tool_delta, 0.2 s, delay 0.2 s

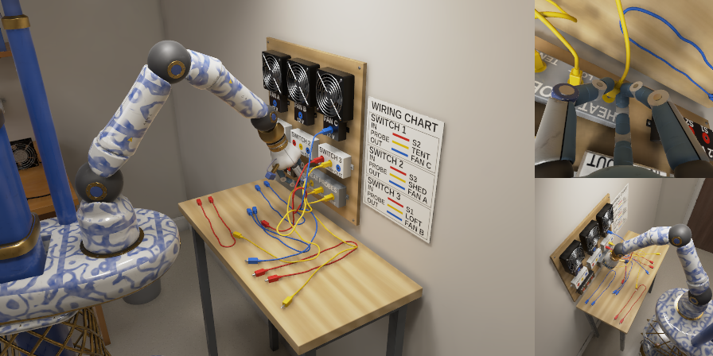R 69 656 1298, 39 90 18, -45 2 89, 5, tips 0 -22 145, 3 1 146, -6 1 147. Base. Camera 771, -2 44 90, 100 4 0

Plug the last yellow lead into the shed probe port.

R490500505500500500521t500525486i469483470m535482467 B500500500
